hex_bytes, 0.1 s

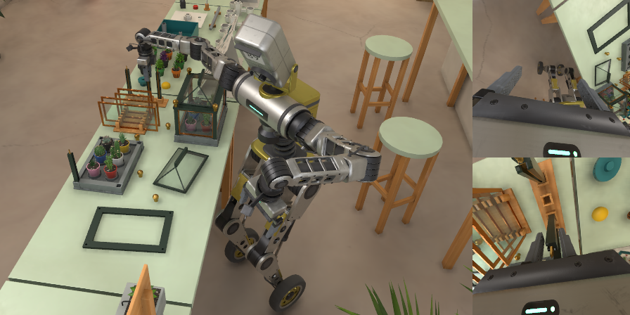R -383 1166 1909, 1 100 -1, 17 1 99, 30. L 88 933 829, -16 97 20, -59 -26 77, 110. Base. Camera 1315, 2 66 75, 100 -4 0

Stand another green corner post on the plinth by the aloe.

7FE801804800800800FFF800800800800800800000800800800
